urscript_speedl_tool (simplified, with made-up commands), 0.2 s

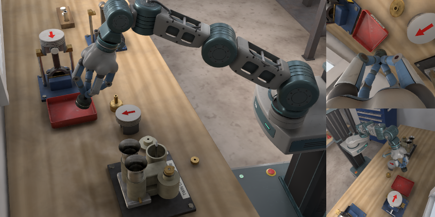R -202 718 909, -38 92 -4, 27 7 -96, 6, tips 0 -12 157, 12 0 157, 0 13 157, -13 0 157. Camera 875, 2 65 76, 100 -3 0

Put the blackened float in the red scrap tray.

speedl(in_tool([-0.071, -0.178, 0.160, 0.05, 0.12, 0.62]), a=5)
rq_move(255)
set_thumb([0.000, 0.000, 0.000])
set_index([0.000, 0.000, 0.000])
set_middle([0.000, 0.000, 0.000])
set_ring([0.000, 0.000, 0.000])
